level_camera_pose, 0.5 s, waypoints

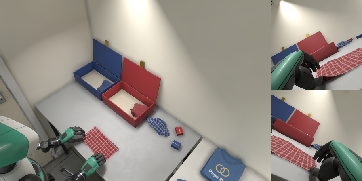R -230 1172 562, 38 69 61, 53 -70 47, 20, tips 15 29 124, 21 64 125, 4 64 125, -13 65 121, -27 67 110. L -351 1168 704, 66 68 32, -52 72 -46, 20, tips 15 -29 124, 21 -64 126, 4 -65 125, -13 -65 122, -28 -66 109. Base. Camera 1205, -1 73 69, 100 1 0
R443793390538569561553430547020t500500500i500500500m500500500r500500500l500500500 L412792426566568532448572454020t500500500i500500500m500500500r500500500l500500500 B500500500

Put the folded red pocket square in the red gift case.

R439787387538569561553430547020i500501500 L408786422566568532448572454021t500500501m500500499
